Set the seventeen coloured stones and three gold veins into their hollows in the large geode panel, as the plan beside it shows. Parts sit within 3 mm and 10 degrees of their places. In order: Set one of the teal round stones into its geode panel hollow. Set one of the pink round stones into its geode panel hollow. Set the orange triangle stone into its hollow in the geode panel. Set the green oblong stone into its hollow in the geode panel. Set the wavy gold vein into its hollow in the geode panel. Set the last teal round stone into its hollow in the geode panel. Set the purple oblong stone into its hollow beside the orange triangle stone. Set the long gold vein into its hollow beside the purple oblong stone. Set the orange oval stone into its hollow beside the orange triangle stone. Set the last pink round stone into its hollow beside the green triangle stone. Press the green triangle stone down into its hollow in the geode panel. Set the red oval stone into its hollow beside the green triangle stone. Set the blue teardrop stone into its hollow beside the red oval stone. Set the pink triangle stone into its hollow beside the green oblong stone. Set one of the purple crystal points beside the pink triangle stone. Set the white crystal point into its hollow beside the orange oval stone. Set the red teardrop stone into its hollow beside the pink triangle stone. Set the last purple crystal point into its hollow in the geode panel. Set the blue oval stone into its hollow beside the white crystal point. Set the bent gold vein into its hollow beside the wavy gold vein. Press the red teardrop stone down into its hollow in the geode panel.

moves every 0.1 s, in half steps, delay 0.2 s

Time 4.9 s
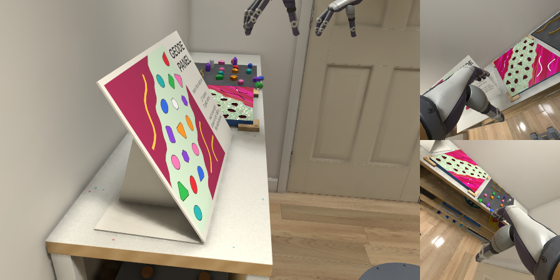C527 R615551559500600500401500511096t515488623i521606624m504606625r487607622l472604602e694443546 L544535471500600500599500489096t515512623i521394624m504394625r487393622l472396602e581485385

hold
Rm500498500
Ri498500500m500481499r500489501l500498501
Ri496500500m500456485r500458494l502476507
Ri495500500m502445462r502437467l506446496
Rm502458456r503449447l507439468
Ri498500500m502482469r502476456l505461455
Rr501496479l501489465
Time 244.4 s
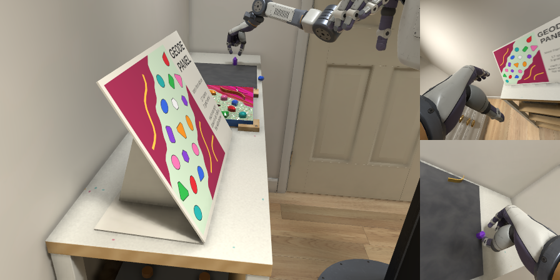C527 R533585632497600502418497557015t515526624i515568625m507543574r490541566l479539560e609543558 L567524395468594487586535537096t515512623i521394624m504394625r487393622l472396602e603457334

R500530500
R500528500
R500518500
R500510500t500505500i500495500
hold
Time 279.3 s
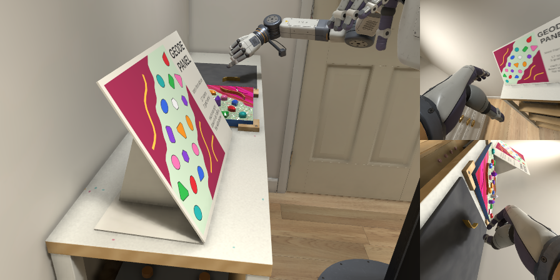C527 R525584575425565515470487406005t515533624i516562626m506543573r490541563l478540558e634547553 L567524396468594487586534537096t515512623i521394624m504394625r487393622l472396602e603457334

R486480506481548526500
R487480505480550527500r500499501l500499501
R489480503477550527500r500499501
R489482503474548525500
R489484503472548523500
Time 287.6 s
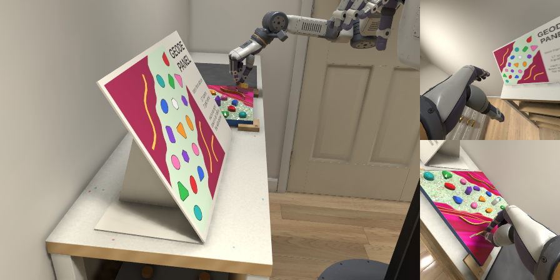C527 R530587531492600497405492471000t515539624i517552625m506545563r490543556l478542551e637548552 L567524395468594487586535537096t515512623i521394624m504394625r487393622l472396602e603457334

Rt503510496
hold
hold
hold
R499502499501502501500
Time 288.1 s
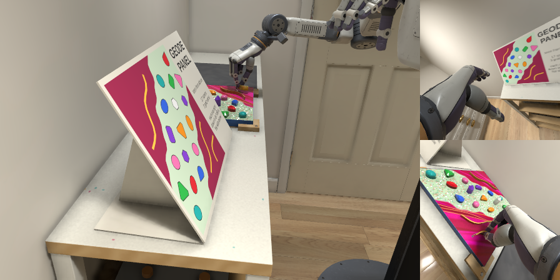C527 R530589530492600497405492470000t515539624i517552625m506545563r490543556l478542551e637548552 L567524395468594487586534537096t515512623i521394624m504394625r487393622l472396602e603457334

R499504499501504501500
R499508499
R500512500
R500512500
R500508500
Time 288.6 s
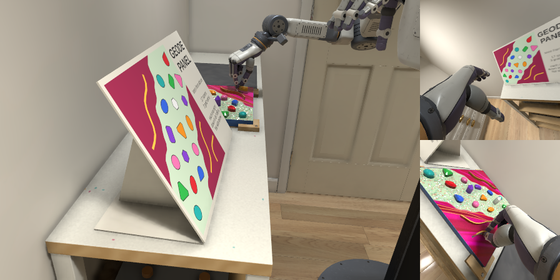C527 R530590530492600498404491472000t515539624i517551625m506545563r490543556l478542551e637549551 L567524395468594487586534537096t515512623i521394624m504394625r487393622l472396602e603457334

R499504499
hold
hold
R500502503501500499500
R503502503
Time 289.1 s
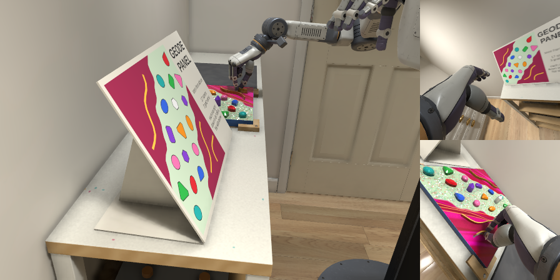C527 R530592530491600498404491472000t515539624i517551625m506545563r490543556l478542551e637550551 L567524395468594487586535537096t515512623i521394624m504394625r487393622l472396602e603457334

R504502501
hold
R500500497
hold
R497500497
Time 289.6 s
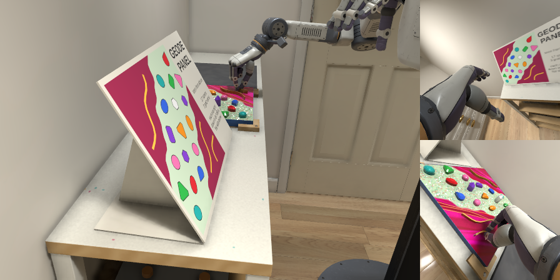C527 R530592530492600498404492472000t515539623i517552625m506545563r490543556l478542551e638550551 L567524395468594487586534537096t515512623i521394624m504394625r487393622l472396602e603457334

R497500500
R500500503
R501500501
hold
hold
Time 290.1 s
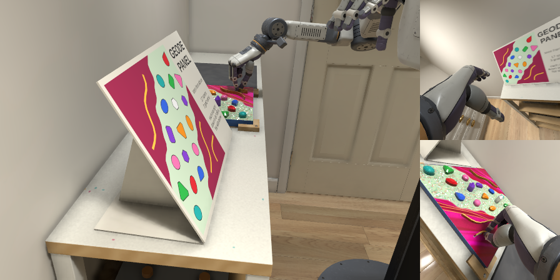C527 R530592530492600498404492472000t515539624i517551625m506545563r490543556l478542551e637550551 L567524395468594487586534537096t515512623i521394624m504394625r487393622l472396602e603457334

Rt502505499i501495499
Rt501500500i500499500
Rt500498500i500502500
R500498500t500496499i499504499
R500490500t500497500
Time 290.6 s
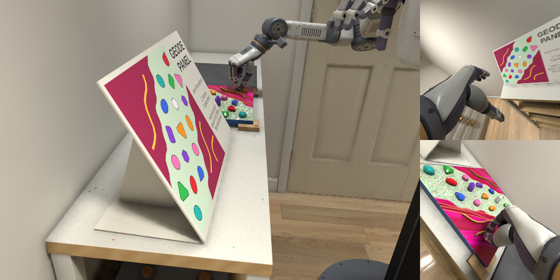C527 R530592530492600498404492472000t515538624i517552626m506545563r490543556l478542551e637550551 L567524395468594487586534537096t515512623i521394624m504394625r487393622l472396602e603457334

R500480500
R496464502i500505501m500500502r500498504l500499503
R485454505500502500500i499505501m500499507
R458464515500504500500m500500505r500498507l501498506
R426482526500508497500t500499500m500500503r500500504
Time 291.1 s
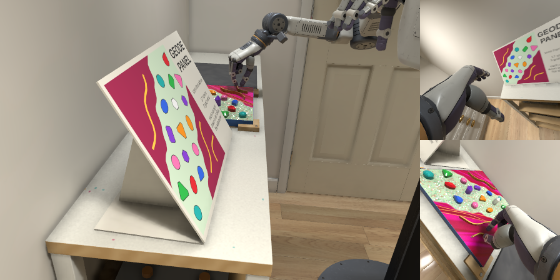C527 R530587530492600498404492472002t515534624i516557625m506545564r490542558l478541552e637549552 L567524395468594487586535537096t515512623i521394624m504394625r487393622l472396602e603457334

R392496538500512497500m500499504r500500504l500500503
R370500544500514497500l500500502
R360500546500514497500m500499504r500500502
R360498546501514496500r500500502e363442516
R375500542503514497500m500501502l501500501e379436509
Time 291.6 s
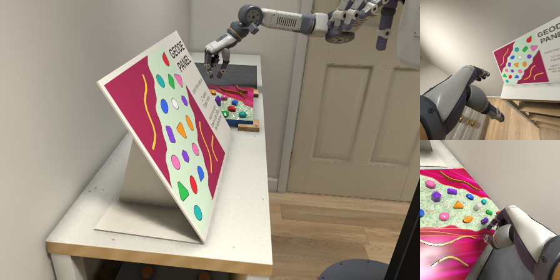C527 R506584538494600498402494480004t515533624i515560626m506543572r490541564l478540558e617545557 L567524396468594487586535537096t515512623i521394624m504394625r487393622l472396602e603457334

R396500537501512499500r500499501
R434508526501508501500r500499501
R465514516501504501500
R489520506
R497514500
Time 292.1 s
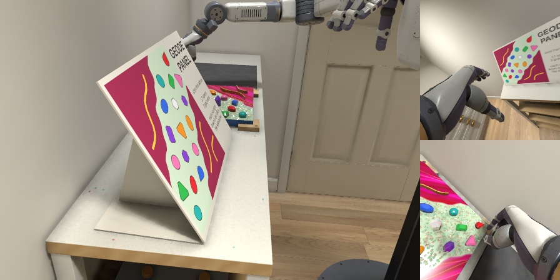C527 R481584547497600500401497489004t515533624i515560626m506544574r490540566l479539559e589532558 L567524395468594487586535537096t515512623i521394624m504394625r487393622l472396602e603457334

hold
hold
hold
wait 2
R497504500500502500500
R494510500
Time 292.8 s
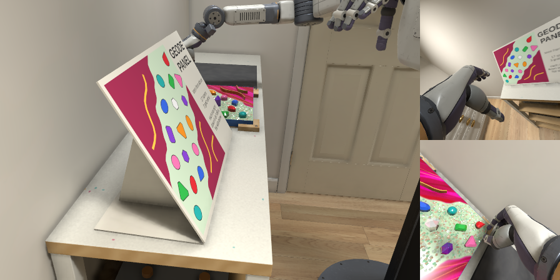C527 R481586547496600500401496490004t515533624i515560626m506544574r490540566l479539559e588532557 L567524395468594487586534537096t515512623i521394624m504394625r487393622l472396602e603457334

R494518500
R497524500
R499522499
R499514499
R500506497
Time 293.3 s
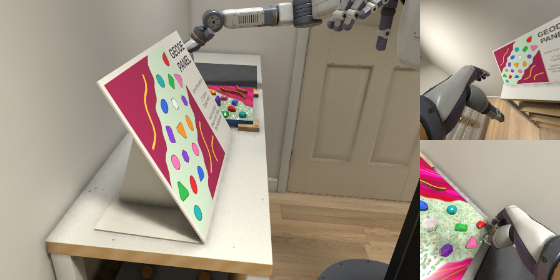C527 R480590547497600500401497491004t515533624i515560626m506544574r490540566l479539559e587534557 L567524395468594487586534537096t515512623i521394624m504394625r487393622l472396602e603457334

R500502494
R500500494
R498500496
R500502497
R500502497
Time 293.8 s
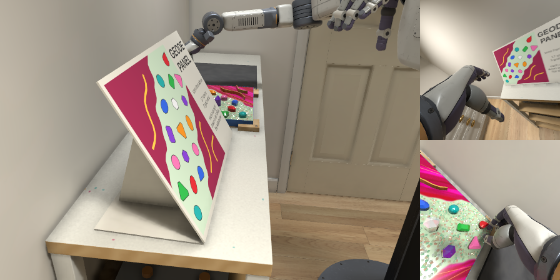C527 R480592546496600500401496491004t515533624i515560626m506544574r490540566l479539559e586535556 L567524395468594487586535537096t515512623i521394624m504394625r487393622l472396602e603457334

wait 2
R500500500
R500500503
R502498504
R502496504
R502492504
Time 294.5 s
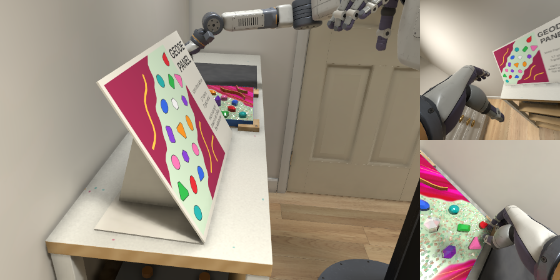C527 R480592546496600500401496491004t515533624i515560626m506544574r490540566l479539559e586535556 L567524395468594487586534537096t515512623i521394624m504394625r487393622l472396602e603457334

R502486504
R503478503
R504474501
R504480501
hold
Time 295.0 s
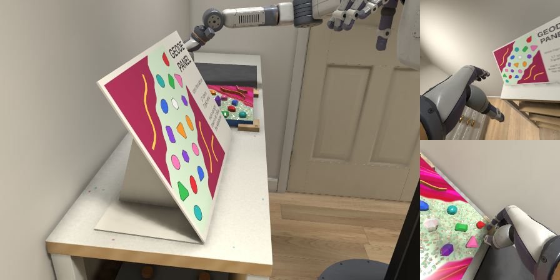C527 R480588547496600500401496491004t515533624i515560626m506544574r490540566l479539559e587534557 L567524395468594487586534537096t515512623i521394624m504394625r487393622l472396602e603457334

hold
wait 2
R500494500
R500482500e499486504
R500460500
R501442501t500494501i500506500
